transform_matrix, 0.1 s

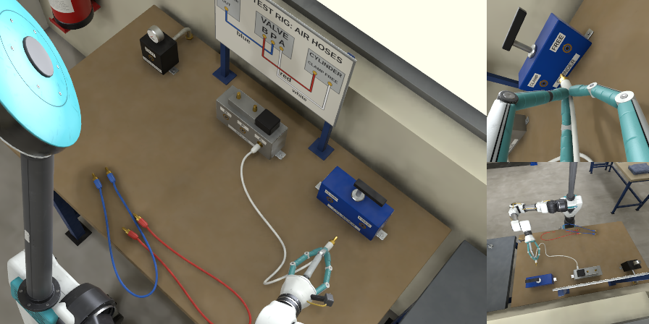R 621 -398 85, 88 13 -45, -44 -7 -89, 2, tips 0 -5 198, 8 3 200, -8 3 200. Base. Camera 82 -546 1556, 36 28 -89, 66 -75 3
matrix: 0.153 -0.443 0.883 0.621 -0.988 -0.073 0.135 -0.398 0.005 -0.894 -0.449 0.085; gripper: 0.002; thumb: 0.000 -0.005 0.198; index: 0.008 0.003 0.200; middle: -0.008 0.003 0.200
base: 0.000 0.000 0.000

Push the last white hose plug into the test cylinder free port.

matrix: 0.092 -0.436 0.895 0.649 -0.996 -0.045 0.081 -0.423 0.005 -0.899 -0.439 0.066; gripper: 0.000; thumb: 0.000 -0.003 0.198; index: 0.002 0.001 0.198; middle: -0.002 0.001 0.198
